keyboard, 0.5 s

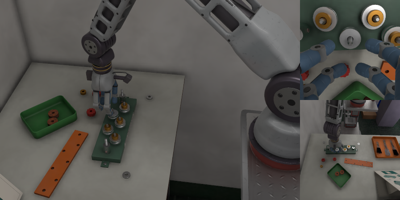R -156 900 979, 1 100 0, -18 0 -98, 40, tips 18 -27 147, 18 29 147, -18 15 143, -18 -13 144. Base. Camera 972, -1 67 74, 100 2 0

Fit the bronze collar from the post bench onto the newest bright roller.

> a55 w69 x4 index 0 -2 0 middle 0 5 2 ring 0 -7 2
